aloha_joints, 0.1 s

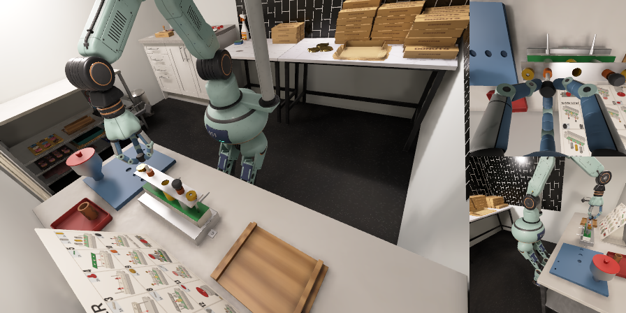R joints -13 16 100 -2 56 -49, 455 105 1026, 0 0 -100, 45 89 0, 22, tips 0 -19 146, 16 9 146, -17 10 146. Torso joints 270. Base. Camera 616 687 1397, -52 -56 -65, -62 77 -17
[-0.228, 0.279, 1.754, -0.042, 0.971, -0.852, 0.15, 0.000, -0.019, 0.146, 0.016, 0.009, 0.146, -0.017, 0.010, 0.146, 0.270, 0.000, 0.000, 0.000]

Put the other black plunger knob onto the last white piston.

[-0.229, 0.286, 1.763, -0.043, 0.955, -0.850, 0.05, 0.000, -0.007, 0.141, 0.003, 0.002, 0.139, -0.004, 0.001, 0.139, 0.270, 0.000, 0.000, 0.000]
